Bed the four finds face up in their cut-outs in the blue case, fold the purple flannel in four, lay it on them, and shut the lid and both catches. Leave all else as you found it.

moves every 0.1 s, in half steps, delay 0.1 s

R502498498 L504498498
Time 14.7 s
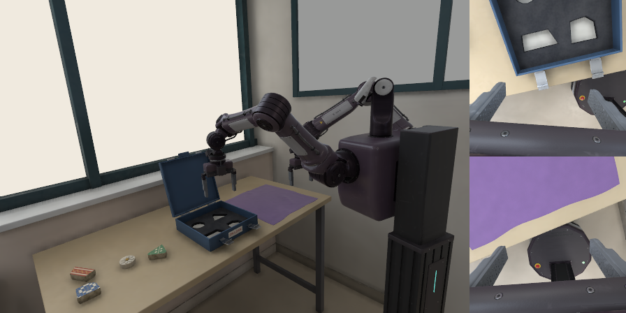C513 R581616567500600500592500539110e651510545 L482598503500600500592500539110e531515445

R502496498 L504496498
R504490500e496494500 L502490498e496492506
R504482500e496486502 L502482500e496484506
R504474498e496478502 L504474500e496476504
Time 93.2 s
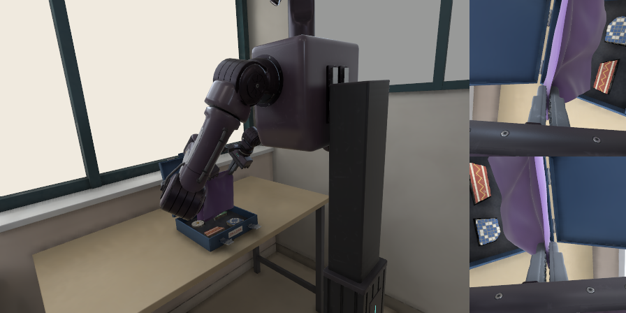C513 R491588539448578533449440561004e606554527 L463587513471579555560559446004e469557397

hold
hold
hold
hold
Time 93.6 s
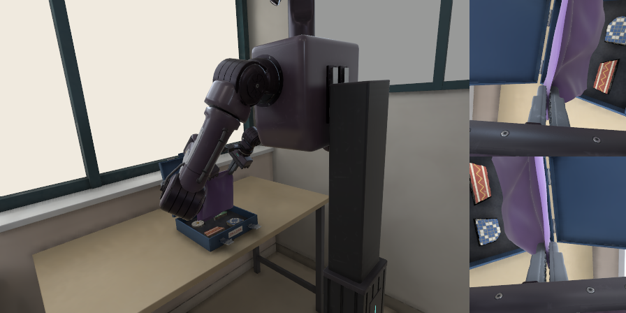C513 R491587539448578533449440561004e606554527 L463587513471579555560559446004e469557397

hold
hold
hold
hold
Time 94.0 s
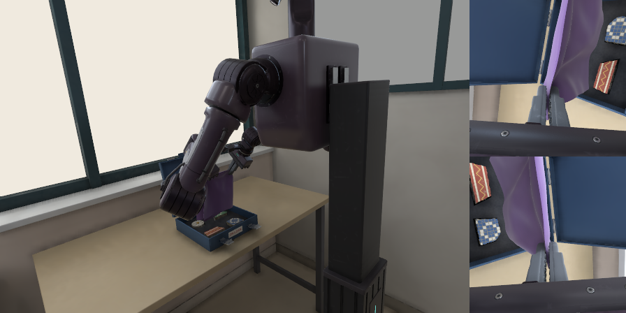C513 R491588539448578533449440561004e606554527 L463587513471579555560559446004e469557397

hold
hold
hold
hold
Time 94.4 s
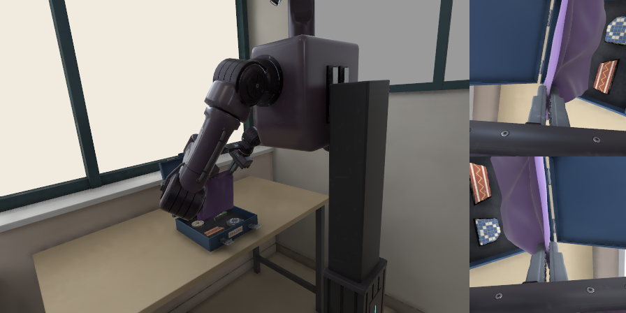C513 R491587539448578533449440561004e606554527 L463587513471579555560559446004e469557397

hold
hold
hold
hold
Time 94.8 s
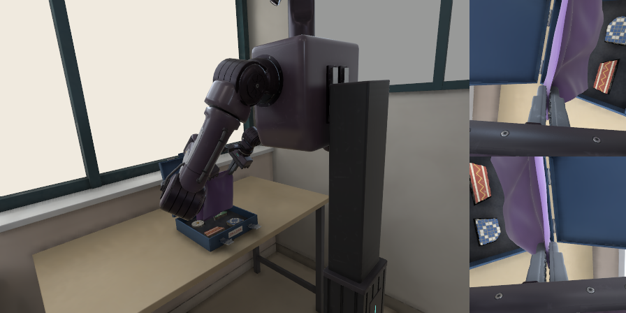C513 R491587539448578533449440561004e606554527 L463587513471579555560559446004e469557397

hold
R481504517498500498500 L481504517496500500500
R460510541498502494500 L460510541494500498500
R443516558495502490500 L443516558490502497500
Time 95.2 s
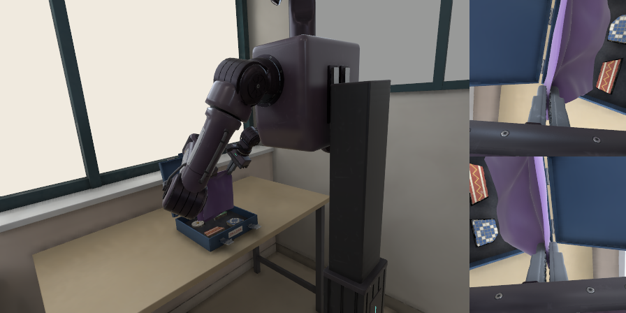C513 R488588541449579533448441562004e604555526 L460588516471580553560558445004e470558400

R434518566493502490500 L434518568488502499500
R432516568493502490500 L430516570488502499500
R436516564495502490500 L434516564490502499500
R447526551495502490500 L447526549490500499500
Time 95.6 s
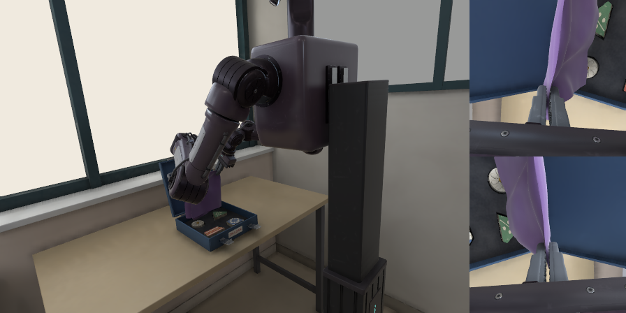C513 R473593557456585530445448565004e584555527 L445593532474585546560552439004e469557419

R466538532498502492500 L466538530490500501500
R502548498502502494500 L500548496492500502500
R532552466504502496500 L530552464496498502500
R547554451 L543554449498498504500
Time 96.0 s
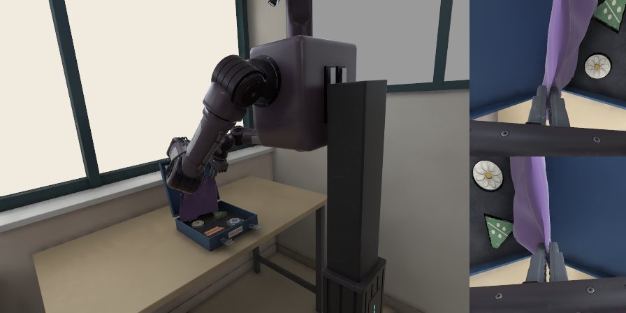C513 R468603561462588529443453567004e574552529 L440603536474588540560547436004e466553428

R547552449502502498500 L545552449
R543556453502502496500 L543556451498500502500
R541556455502500496500 L539558456
R541556455502500496500 L539556456496500502500
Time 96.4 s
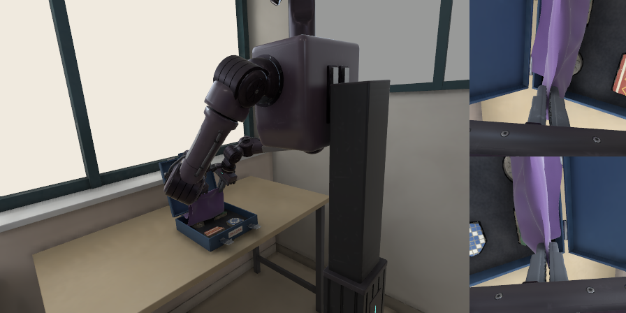C513 R478615550464588531443453567004e584555528 L450615525472588539559548435004e467556417

R543556453504500498500 L543554451496498502500
R545554451504500498500 L545554451498498502500
R545552451502500498500 L543554451498500502500
R543554451502502498500 L543554453498500502500
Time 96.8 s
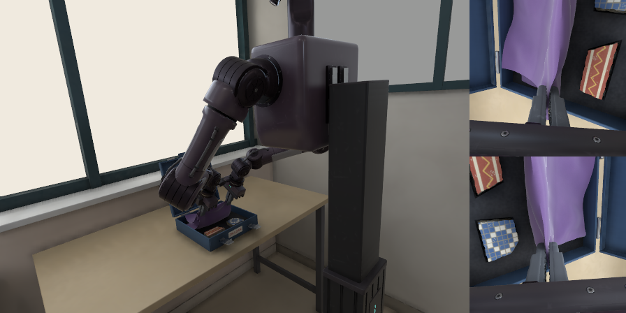C513 R487627540466588533442453566004e592555528 L459627515470588537559547435004e466556409

R539554454504502498500 L541554453498498502500
R536546462502500496500 L534546460498498502500
R528534470502500498500 L526534470
R517520483 L515518483498500500500
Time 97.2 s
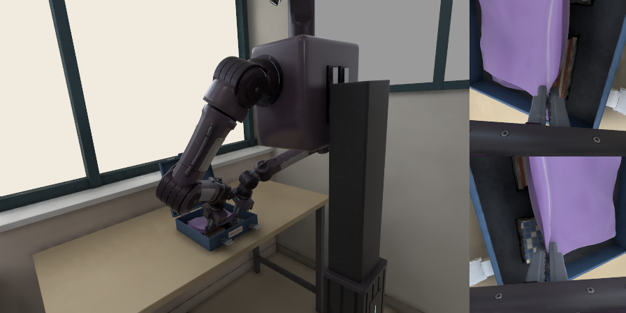C513 R495638531468588535441453566004e595555528 L467638506469588535559547435004e466556405

R506506494
L504500498
hold
R502498498500500500518 L502498498500500500518
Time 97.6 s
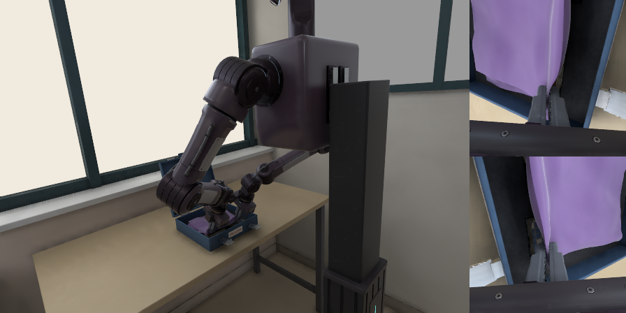C513 R496640529468588535441453566004e595555527 L468640504469588535559547434004e466556404

hold
hold
hold
hold
L502500500
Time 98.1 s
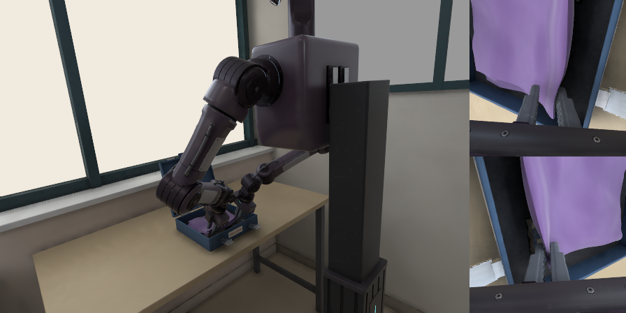C513 R496640529468588535441453566013e595555527 L468640504469588535559547434022e466556404

R502494498500500500504 L504494498500500500505
R511470487 L511470489
R523446479498502500500 L517442481502498500507
R537436478496512504500 L513416491506490496500
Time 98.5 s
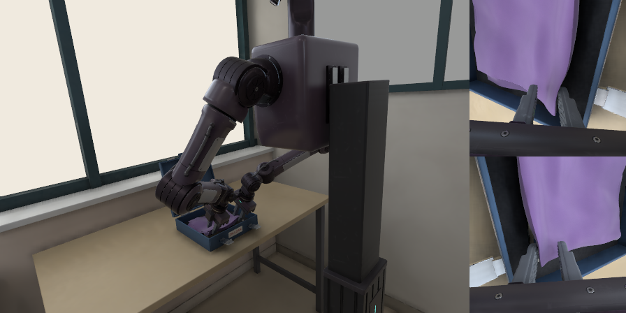C513 R497637528468588535441453566026e597555528 L469637503469588535559547434027e466556403

R545440483493522508500 L505400510509480491507
R550458495487530511500 L490398535515470487500
R548476505485536515495 L477406553519464485507
R549484509487540517500 L470410560521462487500
